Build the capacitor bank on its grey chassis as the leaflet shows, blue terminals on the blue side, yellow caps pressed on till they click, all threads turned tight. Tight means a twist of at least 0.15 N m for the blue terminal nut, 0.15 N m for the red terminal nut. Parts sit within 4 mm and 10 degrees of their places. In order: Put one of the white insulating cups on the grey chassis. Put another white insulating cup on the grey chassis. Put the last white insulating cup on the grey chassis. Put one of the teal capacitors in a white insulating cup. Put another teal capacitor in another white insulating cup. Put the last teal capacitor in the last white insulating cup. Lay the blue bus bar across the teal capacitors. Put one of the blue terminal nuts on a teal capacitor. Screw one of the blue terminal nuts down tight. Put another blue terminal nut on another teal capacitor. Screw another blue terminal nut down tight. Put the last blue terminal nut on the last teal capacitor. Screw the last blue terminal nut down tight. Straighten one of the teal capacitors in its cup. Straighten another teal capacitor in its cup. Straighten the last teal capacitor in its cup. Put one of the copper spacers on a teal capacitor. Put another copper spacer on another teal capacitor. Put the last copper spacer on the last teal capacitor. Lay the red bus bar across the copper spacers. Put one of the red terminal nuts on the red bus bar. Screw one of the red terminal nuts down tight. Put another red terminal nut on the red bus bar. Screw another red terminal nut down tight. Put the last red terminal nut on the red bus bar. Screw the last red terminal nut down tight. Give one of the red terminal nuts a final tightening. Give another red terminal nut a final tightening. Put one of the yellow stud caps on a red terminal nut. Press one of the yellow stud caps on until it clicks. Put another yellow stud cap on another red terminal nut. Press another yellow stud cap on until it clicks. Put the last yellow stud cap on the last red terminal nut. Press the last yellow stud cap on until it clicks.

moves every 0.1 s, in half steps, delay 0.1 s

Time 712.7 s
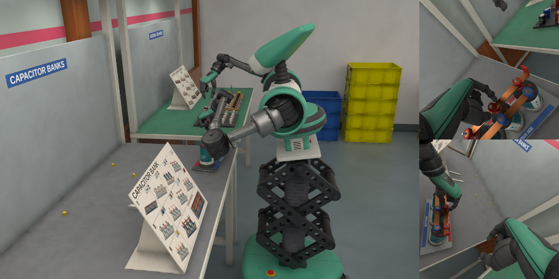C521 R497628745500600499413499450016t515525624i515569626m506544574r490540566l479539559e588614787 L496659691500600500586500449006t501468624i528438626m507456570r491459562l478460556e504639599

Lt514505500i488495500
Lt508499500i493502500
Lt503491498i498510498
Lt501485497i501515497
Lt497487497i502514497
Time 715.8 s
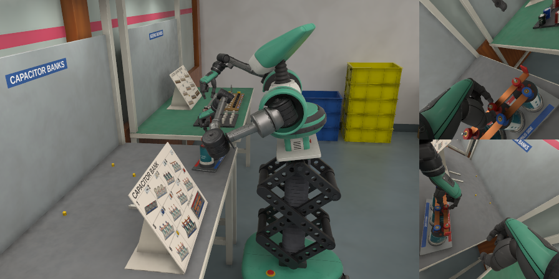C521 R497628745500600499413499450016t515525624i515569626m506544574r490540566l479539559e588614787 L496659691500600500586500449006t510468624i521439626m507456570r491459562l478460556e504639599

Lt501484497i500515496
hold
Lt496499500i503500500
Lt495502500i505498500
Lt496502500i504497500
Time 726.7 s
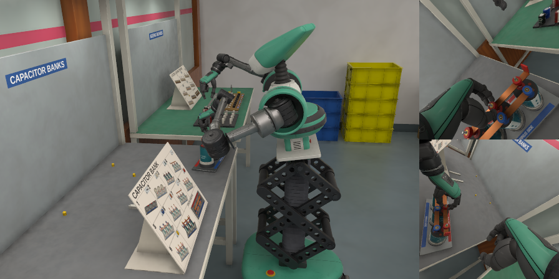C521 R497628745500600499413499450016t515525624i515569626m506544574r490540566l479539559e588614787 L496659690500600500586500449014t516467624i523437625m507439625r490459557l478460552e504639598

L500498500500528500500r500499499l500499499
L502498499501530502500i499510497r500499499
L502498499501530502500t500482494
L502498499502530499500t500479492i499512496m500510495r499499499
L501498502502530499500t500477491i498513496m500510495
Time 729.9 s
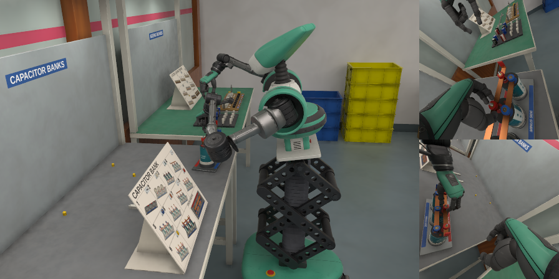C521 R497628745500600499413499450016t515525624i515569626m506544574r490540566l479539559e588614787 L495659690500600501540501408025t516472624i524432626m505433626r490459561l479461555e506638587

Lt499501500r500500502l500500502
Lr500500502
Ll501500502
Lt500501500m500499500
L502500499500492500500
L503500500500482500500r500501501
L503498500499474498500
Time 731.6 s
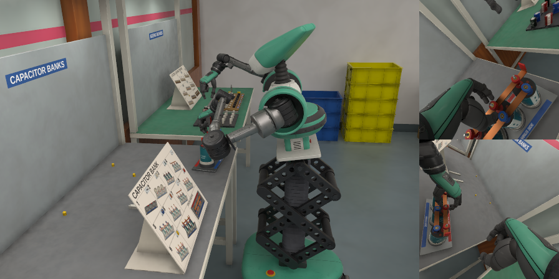C521 R497628745500600499413499450016t515525624i515569626m506544574r490540566l479539559e588614787 L496659690500600500583500444027t515474624i524432626m506432625r490460566l479461560e504640596

hold
hold
hold
L502502499
L503504500502502499500t500497500i500505499m500502500
Lt500495500i500507499m500505500
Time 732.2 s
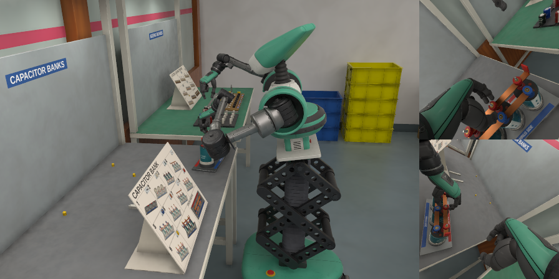C521 R497628745500600499413499450016t515525624i515569626m506544574r490540566l479539559e588614787 L496659690500600500586500449027t515474624i524433626m506432625r490460566l479461560e504640598

L500502500
Lt500496500i499500500m500505500
Lt500496500m500505500
Lt500496500m501500500
Lt500500499i500502500m500501500
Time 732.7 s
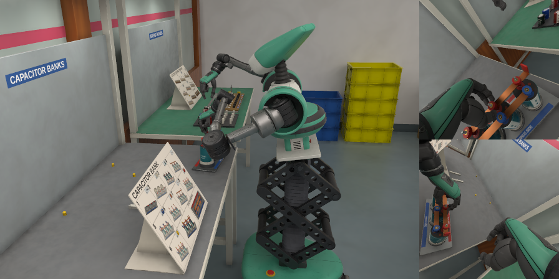C521 R497628745500600499413499450016t515525624i515569626m506544574r490540566l479539559e588614787 L496659691500600500586500449017t515467625i524435626m506437626r490460566l479461560e504640598

Lt501491497i499507498m500507497r500500498l500500499
Lt502481493i498512496m499512495r500500497l500500497
Lt502476491i498513496m499514494l501500497
Lt503474490i498514496m499514494r500500497
Lt502482494i499510497m500510496r500500497l501499497
Lt502483494m501509496
Lr500500497l500500498
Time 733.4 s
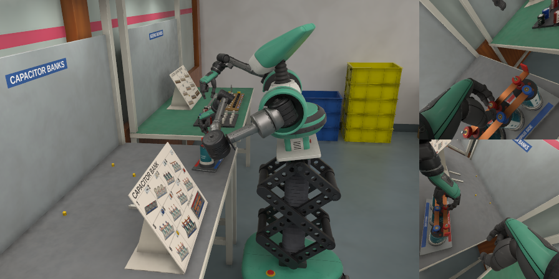C521 R497628745500600499413499450016t515525624i515569626m506544574r490540566l479539559e588614787 L496659690500600500586500449013t515465624i524437626m505439625r490460562l479461556e504640598

Lm500509496r500499497l500500498
hold
Lt501483494r500499498l500499498
L503500500500502500500
L503500500500514500500
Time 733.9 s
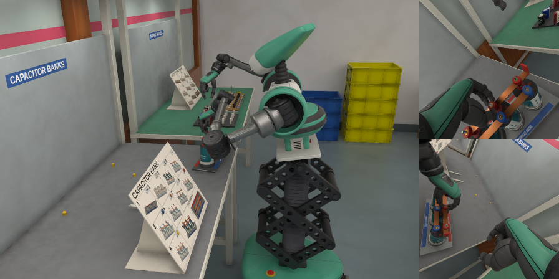C521 R497628745500600499413499450016t515525624i515569626m506544574r490540566l479539559e588614787 L496659690500600500586500449013t515466624i524437625m506439625r490459558l478459552e504640598

L502500499500526500500r500499499l500499499
L502498499500534500500t502480492i498511496m500511495
L502498499500536500500t501477490i497513495m500512494r500499499
L500498500500536500500t500475489i497515495m500513494r500499499
L501498502500536500500
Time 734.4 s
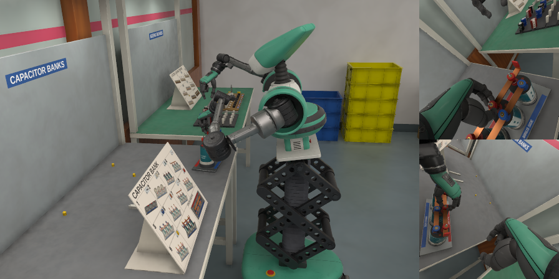C521 R497628745500600499413499450016t515525624i515569626m506544574r490540566l479539559e588614787 L496660690500600500571500430013t518465624i524436625m506439625r490458557l478458551e505640593

L503498500500536500500r499499499
L504498502500534500500t497475489
L504498502500522500500
hold
hold
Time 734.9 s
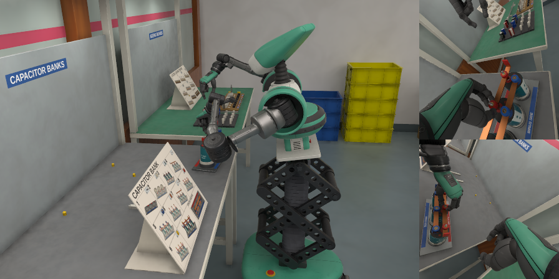C521 R497628745500600499413499450016t515525624i515569626m506544574r490540566l479539559e588614787 L496660690500600499552499415012t516465624i523435626m507441625r489457556l478458551e505639589

L503498500500500500500
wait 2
Lt500476490i498517494m499510495
Lt500480492i498515495m499508496
Lt500491497i499506498m500504498
Lt500501500i500499500m501499500
Lt500501500i500499500m501498500
Lt500501500i500499500m500498500
Lt500502500i500498500m500498500
Lt500504500i500496500m500496500
hold
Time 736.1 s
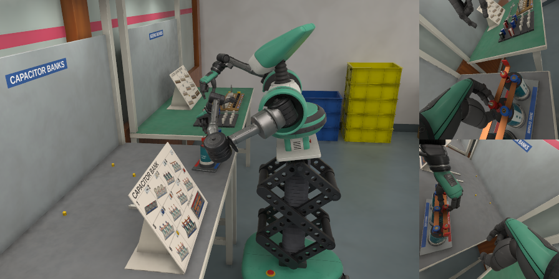C521 R497628745500600499413499450016t515525624i515569626m506544574r490540566l479539559e588614787 L496659690500600499552499415018t516468624i523431626m506437625r489457556l478458551e506639589

Li500499500m500497500
L500500500i500502500
Li500503500
Lm500501500
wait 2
L501498502500492500500t500502500m500499500r500501504l501502502
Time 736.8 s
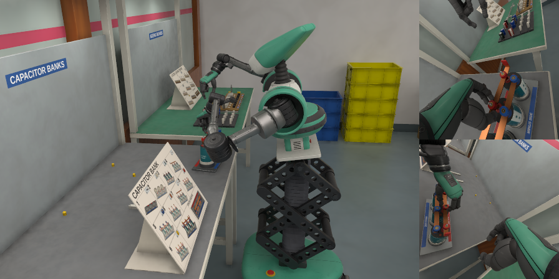C521 R497628745500600499413499450016t515525624i515569626m506544574r490540566l479539559e588614787 L496659690500600499552499415023t516471624i523432626m506434625r489457556l478458551e506639589

L503498503502482499500t499503500m500498500l501502503
L503498503502474499500r501503504l501502505
L503500500500470500500r500501505l500501504
L503500500500468500500
L501498502501468502500r500499503l500500502
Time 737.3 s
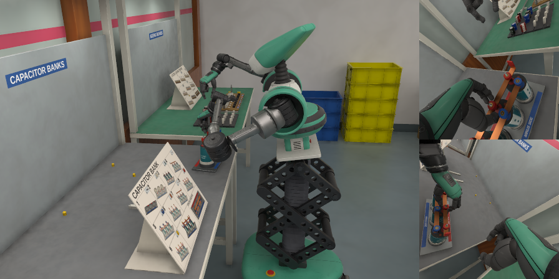C521 R497628745500600499413499450016t515525624i515569626m506544574r490540566l479539559e588614787 L496659690501600500567500426026t515473624i523432626m506432625r490460562l478461557e505640591

L500498500500466500500r500500502l501500502
L500498500500468500500r500500502
L501500502500474500500l500500502
L503500503500480500500l500500501
hold
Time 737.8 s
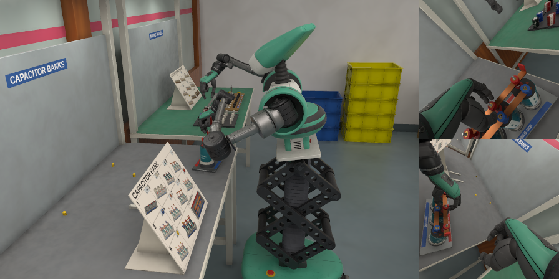C521 R497628745500600499413499450016t515525624i515569626m506544574r490540566l479539559e588614787 L496659691500600501584500446026t515473624i523432626m506432625r490459566l478461559e505641597

L502498499
hold
hold
L500500500498500501500
Lt500499500i500505499m500502500
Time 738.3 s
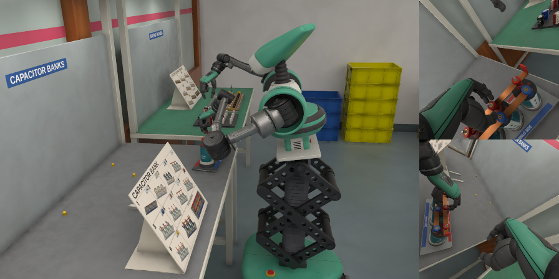C521 R497628745500600499413499450016t515525624i515569626m506544574r490540566l479539559e588614787 L497659691500600501586500449026t515473624i523432626m506432625r490459566l478461560e505641598

Lt500497500i500507499m500505500
L500500500t500497501i500506500
Lt500497501i500499500m500505500
Lt500497501m500499500
L502500499t500495500
